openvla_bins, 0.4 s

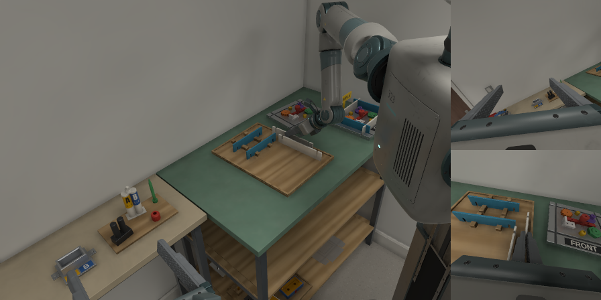R 277 -73 1506, -46 23 86, 72 -46 51, 5. L -156 173 523, -61 -36 71, 79 -15 60, 128. Base. Camera 901, -9 -80 -59

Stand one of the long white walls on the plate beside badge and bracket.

128 105 114 130 133 133 0 128 128 128 128 128 128 255 128 128 128
